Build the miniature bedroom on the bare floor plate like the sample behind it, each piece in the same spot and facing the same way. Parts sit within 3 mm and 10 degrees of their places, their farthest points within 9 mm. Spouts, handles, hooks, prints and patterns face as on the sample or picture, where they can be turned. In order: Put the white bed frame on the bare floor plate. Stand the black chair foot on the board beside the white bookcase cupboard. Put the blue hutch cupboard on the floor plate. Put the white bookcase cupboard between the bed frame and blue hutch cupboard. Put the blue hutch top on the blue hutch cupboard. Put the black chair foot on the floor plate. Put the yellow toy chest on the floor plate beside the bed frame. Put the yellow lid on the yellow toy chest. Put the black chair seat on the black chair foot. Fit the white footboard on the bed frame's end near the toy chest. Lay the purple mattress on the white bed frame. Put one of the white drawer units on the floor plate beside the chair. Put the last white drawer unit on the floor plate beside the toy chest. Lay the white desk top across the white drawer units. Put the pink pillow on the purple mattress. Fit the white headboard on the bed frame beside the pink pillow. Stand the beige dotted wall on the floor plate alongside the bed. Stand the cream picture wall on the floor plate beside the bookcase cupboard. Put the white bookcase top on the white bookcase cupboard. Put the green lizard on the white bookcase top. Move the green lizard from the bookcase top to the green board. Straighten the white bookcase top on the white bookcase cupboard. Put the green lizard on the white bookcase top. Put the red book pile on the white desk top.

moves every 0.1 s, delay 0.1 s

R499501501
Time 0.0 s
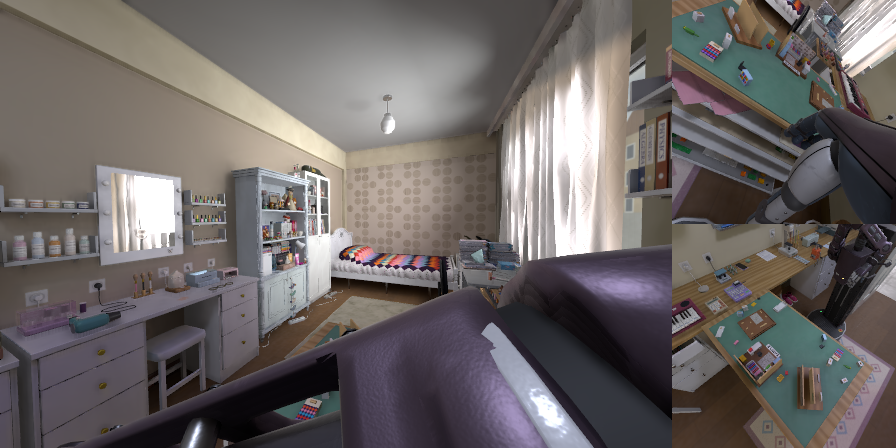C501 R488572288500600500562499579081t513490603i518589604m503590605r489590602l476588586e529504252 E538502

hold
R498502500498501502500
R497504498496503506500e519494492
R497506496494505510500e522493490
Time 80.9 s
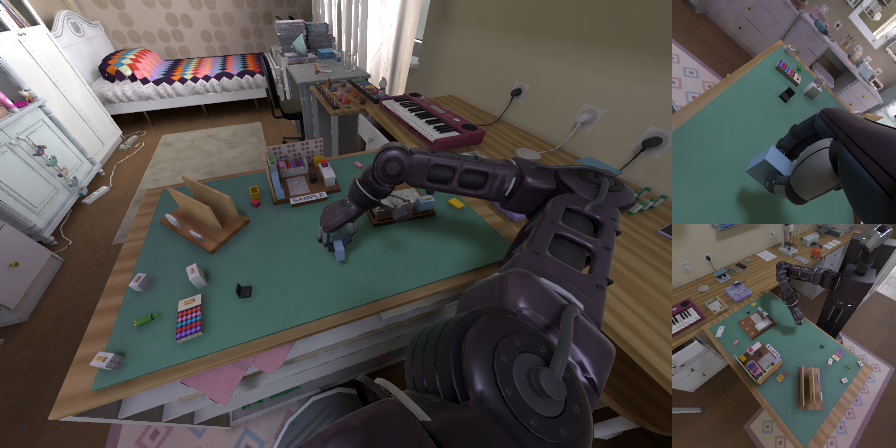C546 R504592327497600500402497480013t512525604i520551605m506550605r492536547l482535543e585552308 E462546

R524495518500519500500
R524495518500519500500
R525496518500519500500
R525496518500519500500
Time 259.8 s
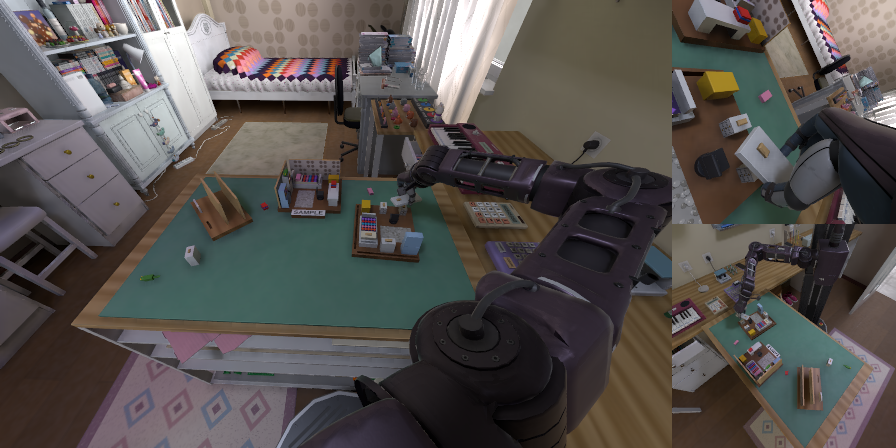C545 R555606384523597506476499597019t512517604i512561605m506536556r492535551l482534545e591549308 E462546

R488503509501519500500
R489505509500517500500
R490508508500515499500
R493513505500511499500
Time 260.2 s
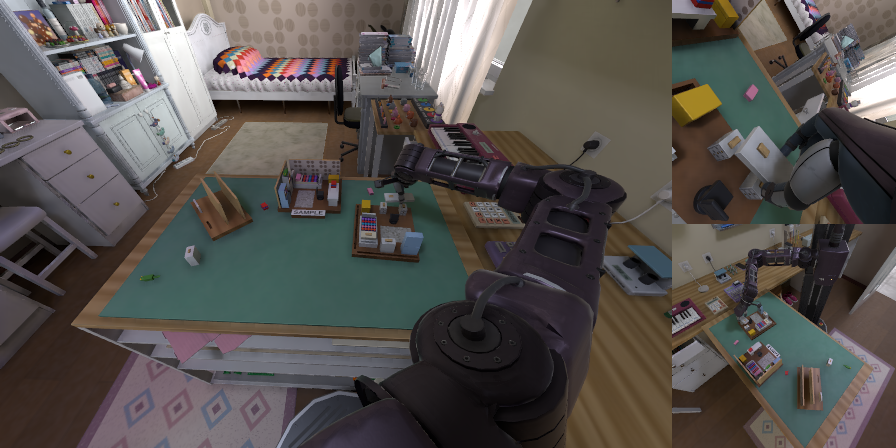C545 R551607388523597500503499600019t512517604i512561605m506536556r492535551l482534545e584555315 E462546

R496516502500507500500
R499511500
hold
hold
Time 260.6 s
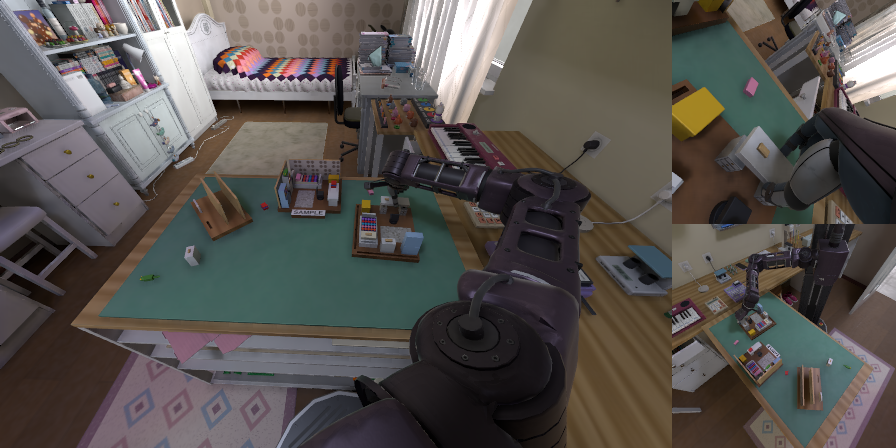C545 R550612388523597498512499599019t512517604i512561605m506536556r492535551l482534545e582557317 E462546

hold
R498503500
R497505500501499500500
R498505499
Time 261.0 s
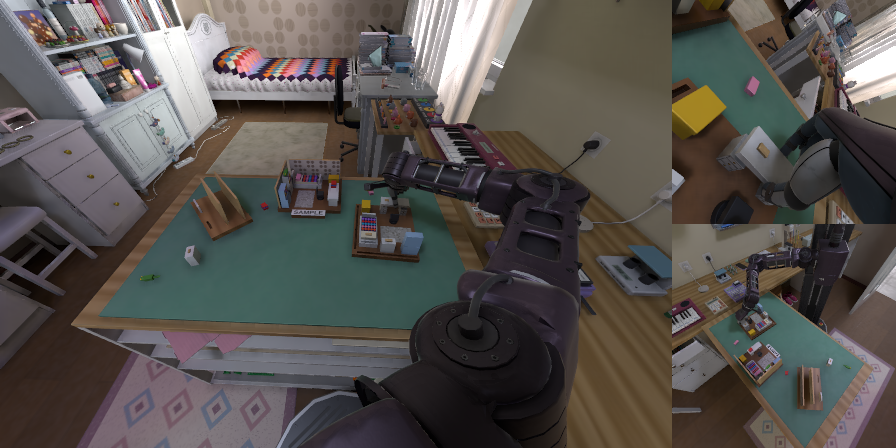C545 R550613388523597498512499599019t512517604i512561605m506536556r492535551l482534545e582557317 E462546

R498503499500500500500
R499503500
R498503501
R499503500
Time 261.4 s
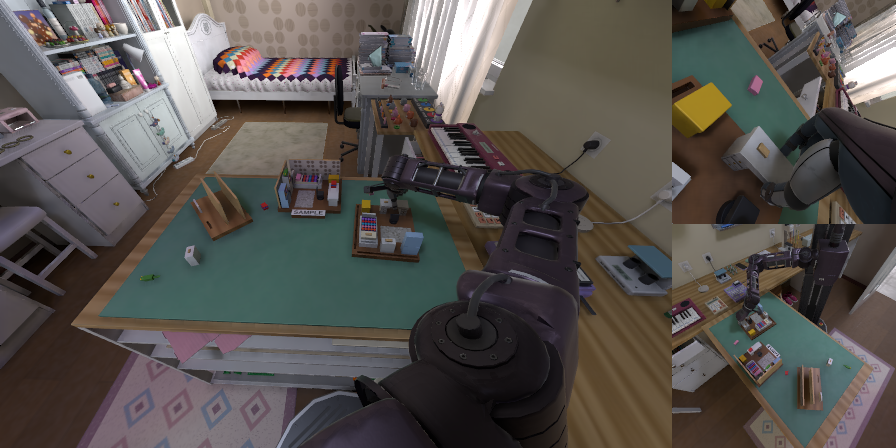C545 R550615388523597499511498599019t512517604i512561605m506536556r492535551l482534545e582557317 E462546

R499502500
hold
hold
hold
R499501500
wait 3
Rt501509499i501493500
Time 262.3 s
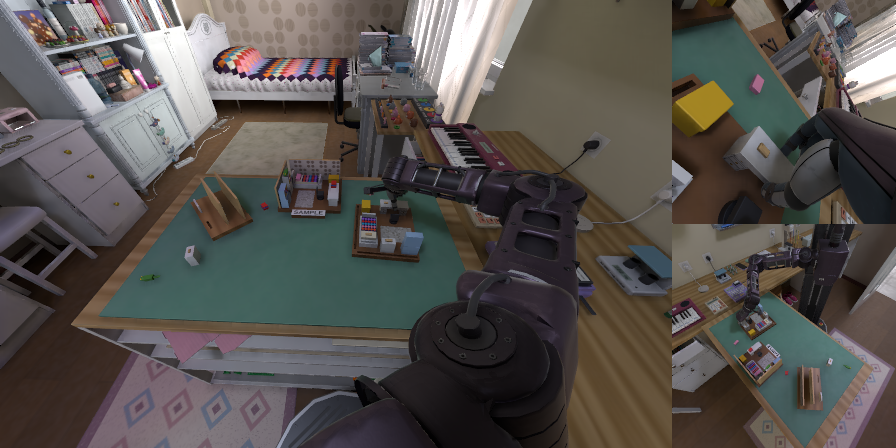C545 R550615388523597499511498599019t512517604i512561605m506536556r492535551l482534545e582557317 E462546

R499501500m500501499r499501499
Rr499501498l500500499
R499502500i501492498m500501499l500501499
R499504500t501510498i502490498m500500498r500500498l500501499
R499506500t501512497i502489497r500501498l500501499
Rt501514497i501487498m500500498l500500499
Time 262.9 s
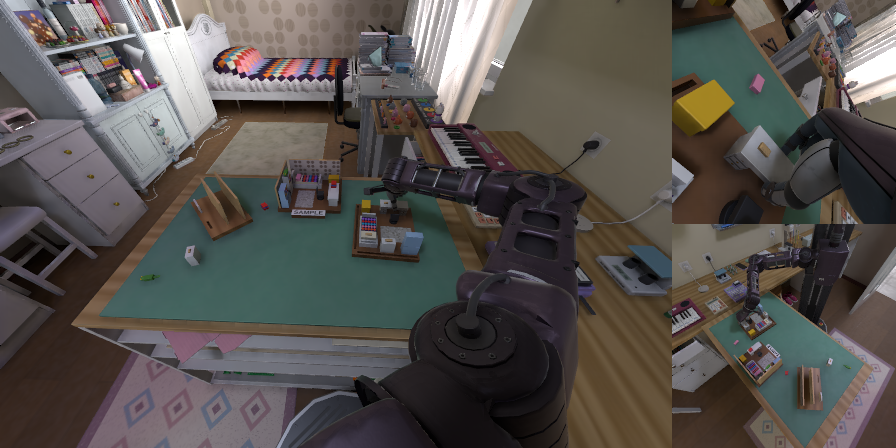C545 R550616388523597499511498599019t512518604i513561605m506537555r491535549l482535544e582557317 E462546

R499505500t501515497i501486497l500500499
Rt502516496i502484496r500500499
Rt503517496i503483496
Rt502513497i502487497
R499503500t500504499i500496499
Rt499499500i499501500
R499502500t500497500i500503500
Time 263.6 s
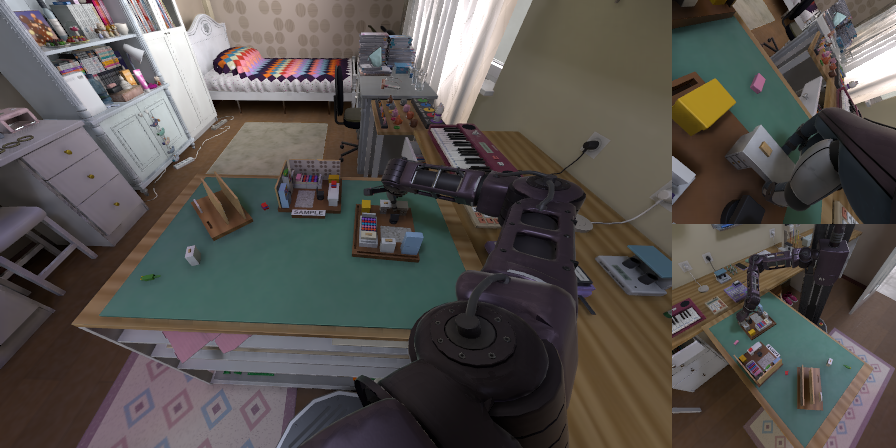C545 R550616389523597499511498599019t511518604i512562605m506538553r491536547l481535543e582558317 E462546

R499500500t500495500i500505500
R499498500t501494500i500505500m500499504r500500501l500499503
R499496500m500500505r500498505
R499492500t501498500i500501500m500500505r500499504l501499505
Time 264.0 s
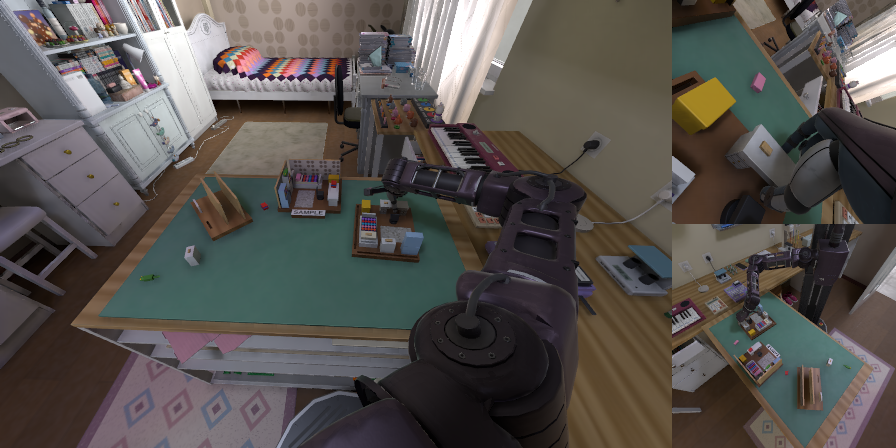C545 R550616388523597499511499599027t512512604i512567605m506537555r491536548l481534544e582557317 E462546

R498488500m500500505r500497504
R498491500m500499504r500498503l501499503
Rr500499503l500499502
Rm500500502l500500501
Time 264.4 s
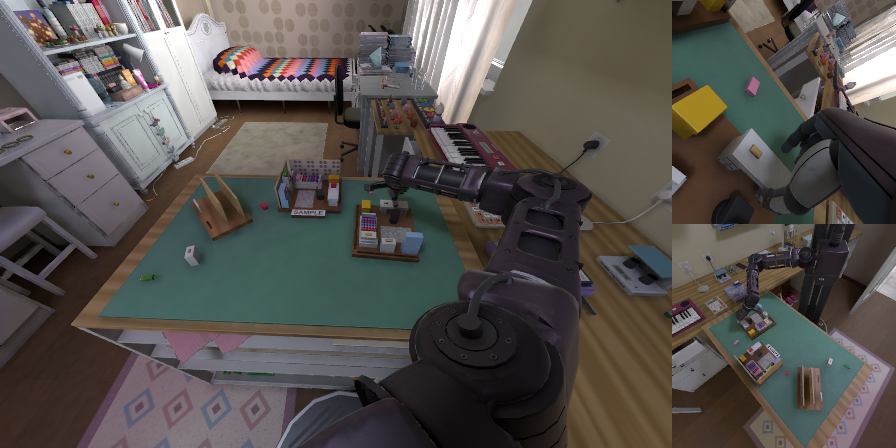C545 R550613388523597499511498599028t512511604i512567605m506536561r492533553l482533549e582556317 E462546

Rl500500501
R498499501t500497500i500503500r500501501
R495490506499499500500
R492482514499496500500
R485483528500493499500i501501500
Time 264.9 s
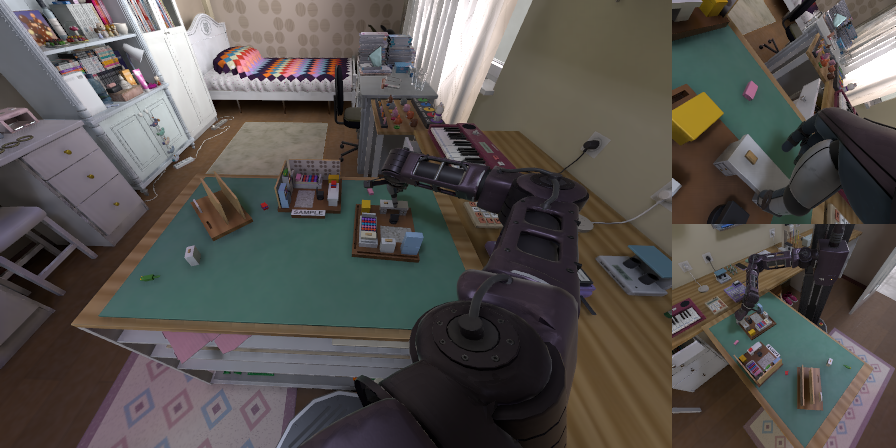C545 R549610390523597498510499600031t512509604i512570605m506537562r492534555l482533550e582557317 E462546

R480491540500490499500
R476498547500489499500
R476504547500488498500
R479515541500489498500
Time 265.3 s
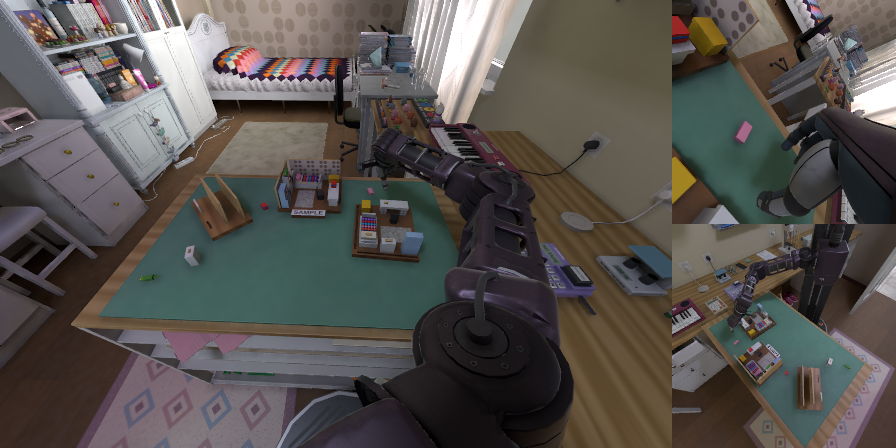C545 R540607410525597501493500600032t512509604i513570605m506537562r492534555l482533550e565562328 E462546

R483526533501491499500
R490529519501495499500e471510508
R496526507501497499500
R498516502
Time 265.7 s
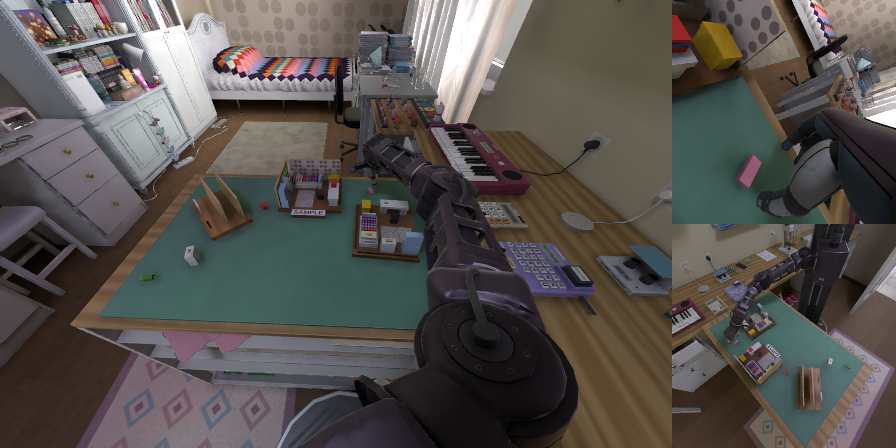C545 R536616419526597503485501599032t512509604i513570605m506537562r492534555l482533550e553566332 E462546

hold
R499501499
hold
R499501499
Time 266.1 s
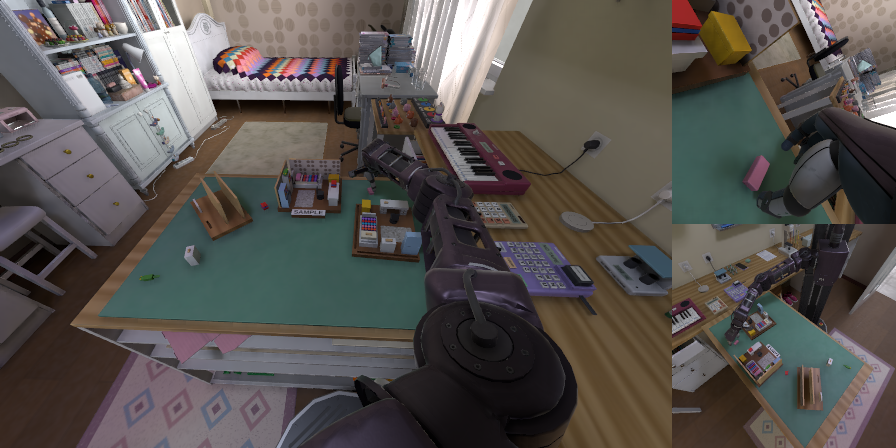C545 R535619419526597504484500599032t512509604i513570605m506537562r492534555l482533550e552567332 E462546

R498507498
R498513497500499500500
R499514497
R499512498
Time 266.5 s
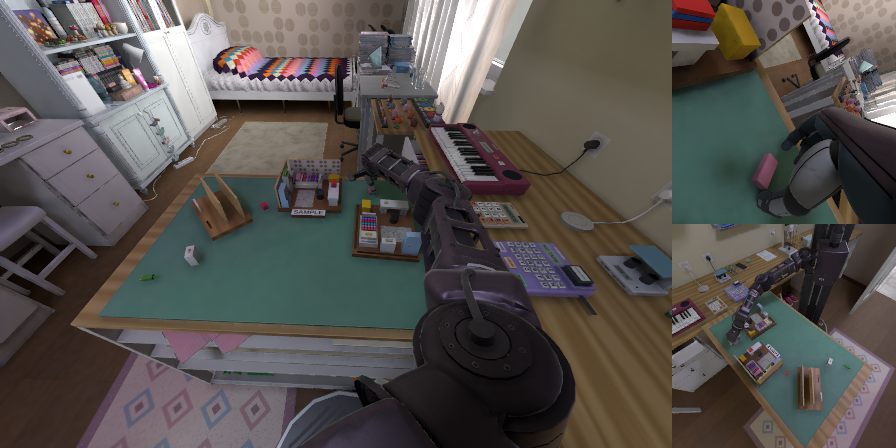C545 R535623419526597504483500599032t512509604i513570605m506537562r492534555l482533550e552569332 E462546

R499507499
hold
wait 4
Ri499500500
R499500498
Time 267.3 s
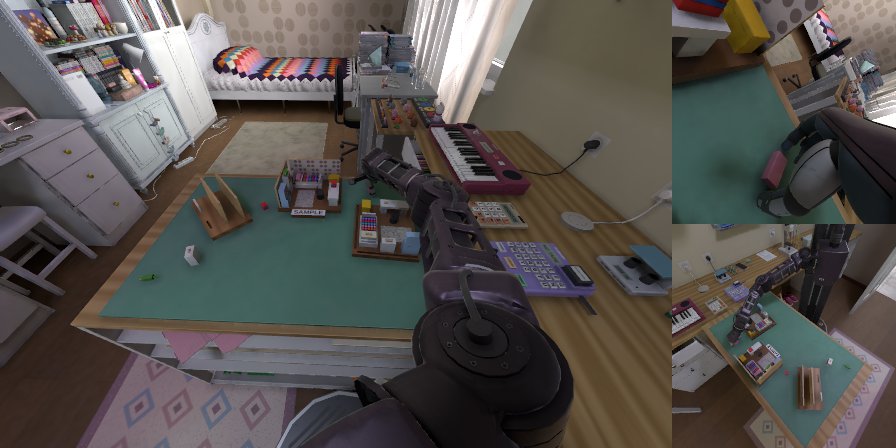C545 R535625419526597504483500599032t512509604i513570605m506537562r492534555l482533550e551570332 E462546

hold
R499500499
hold
Rt501506500i501494500
hold
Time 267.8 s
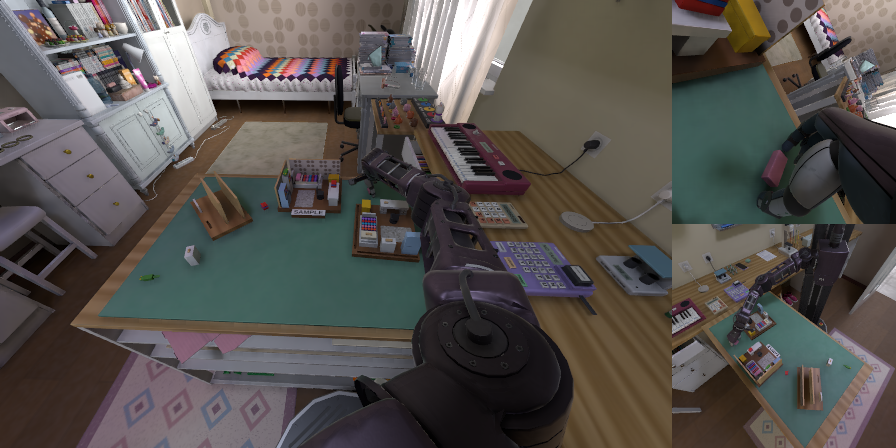C545 R535625418526597504483500599032t512508604i512570605m506537562r492534555l482533550e552570332 E462546

hold
Rt500504500i500495500
Rt500503500i500495500
Rt500503500
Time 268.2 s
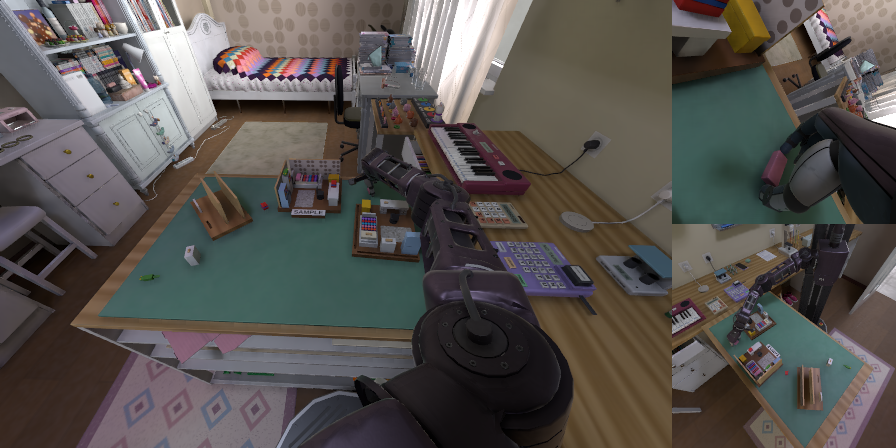C545 R535625418526597504483500599024t513514604i513565605m506537562r492534555l482533550e552570332 E462546

Rt500503500i500495500
Rt500503500i500495500
Rt500503500
Rt500501500i501498500
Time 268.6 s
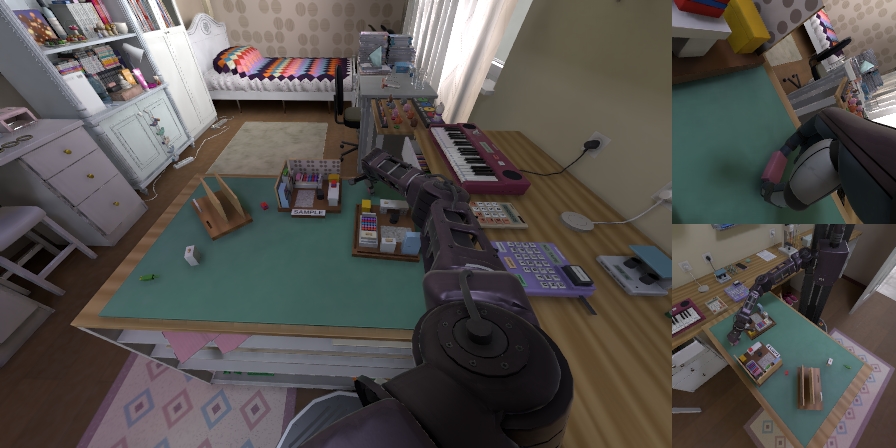C545 R535625418525597505483500599019t513517604i512561606m506537562r492534555l482533550e552570332 E462546

Rt500505499i501493498m500500499r500500499l500500499
Rt500509499i501490498m500500497r500500497l501500498
R499496499
R499488499i501492499m500500497l501500498
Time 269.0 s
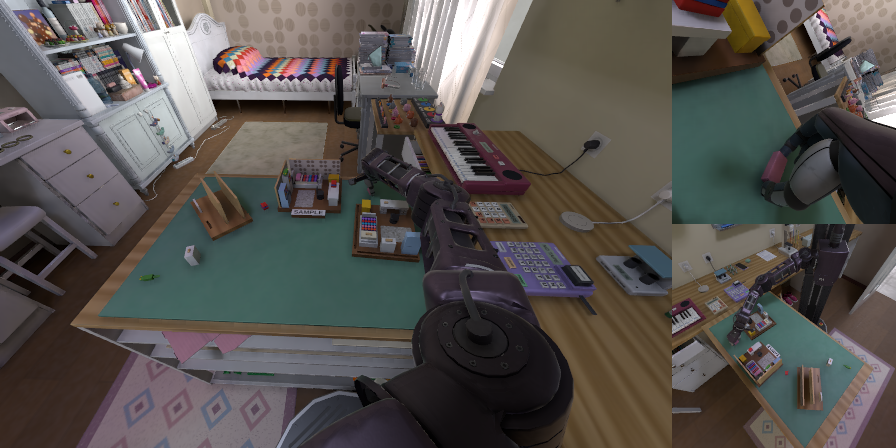C545 R535625418526597504483500599018t513518604i512560605m506537561r492534553l482533549e552570332 E462546

R499487499t501505499i501495499m500500497r500500498l500500498
R499492499t501504499i501496499r500500498l500500498
Rm500500498r500501498
Rt500504499l500501499
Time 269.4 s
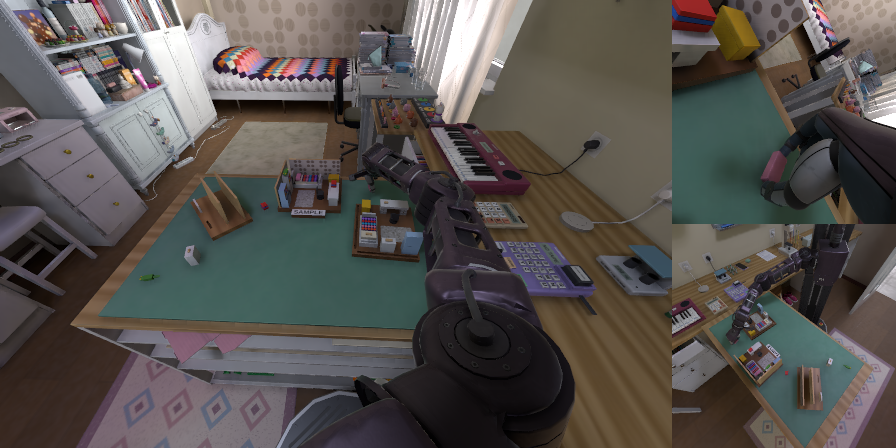C545 R535621418526597504483500599018t513518604i513560605m506537557r492534551l482533546e553568332 E462546

Ri500496500
R498494497500498500500
R498483493500494500500
R498476487500490500500
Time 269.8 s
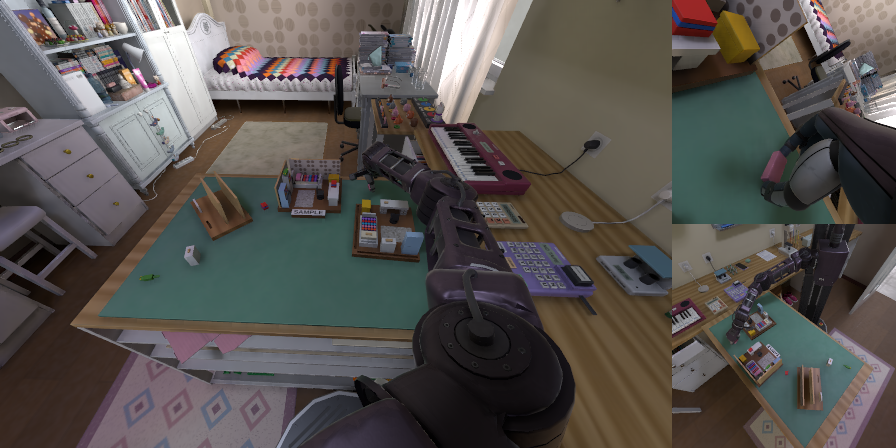C545 R535619418525597505481500598018t513518604i512561605m506537557r492535550l482534546e554568331 E462546

R497476479500486500500
R496482472500484500500t500505500i501495499
R495486469500482500500t500506499i501494498
R494490468499482500500t500507499i501493499m500500499r500501499l500500499
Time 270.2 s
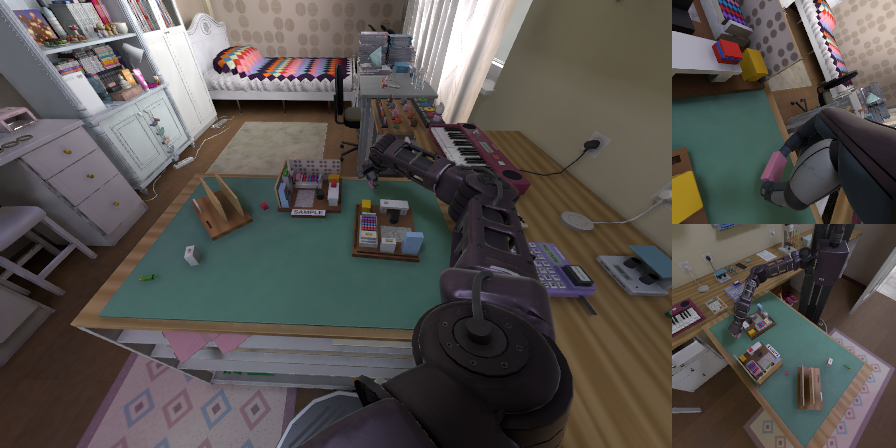C545 R534610409524596511461499592018t513518604i513560605m506537557r492535550l482534546e567563327 E462546

R494492468499482500500t501508499i501492499m500501498
R495495469499482500500t501509498r500501498l500501498
R495496468499481500500i501491498m500500498
R495498468499482501500t501511498i501489498m500500498r500501498
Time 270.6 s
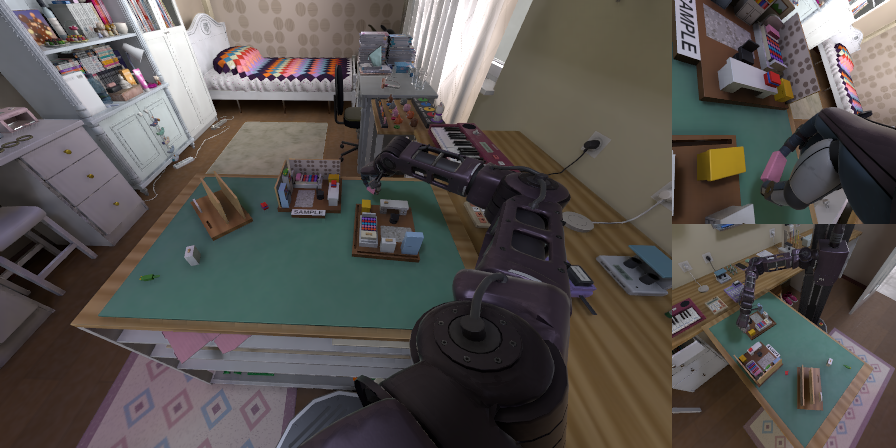C545 R532607395521596517438500578018t513518604i513560606m506538555r492536549l482534544e578558320 E462546

R495498468499482501500l500500499
R495498468499482500500
R494498468500482500500
R494499468500482500500
